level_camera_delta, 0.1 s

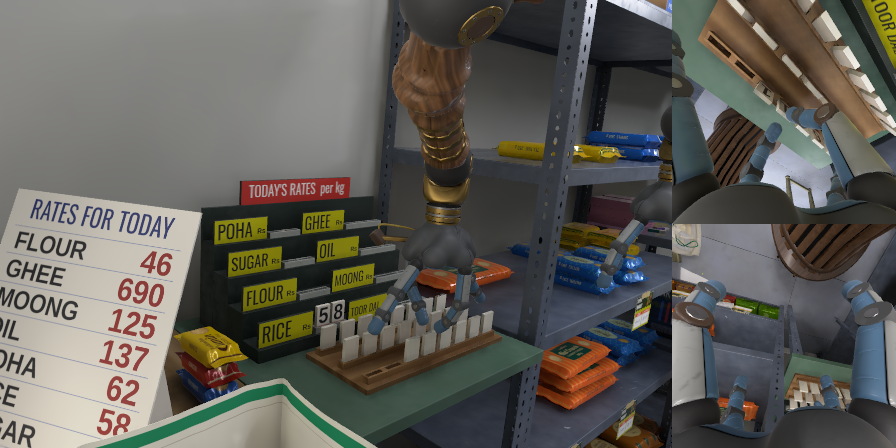R 604 256 927, 0 100 0, -98 0 -19, 195, tips 0 -110 179, 109 0 179, 0 109 179, -109 0 179. L 195 349 901, 0 100 0, -65 0 76, 16, tips 0 18 179, 146 0 157, 0 -18 179, -144 0 159. Base. Camera 436, 1 20 98, 100 -7 0

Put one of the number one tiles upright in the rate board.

R500500500500500500500 L500502500500500500501t500500500i500500500m500500500r497500498 B500500500
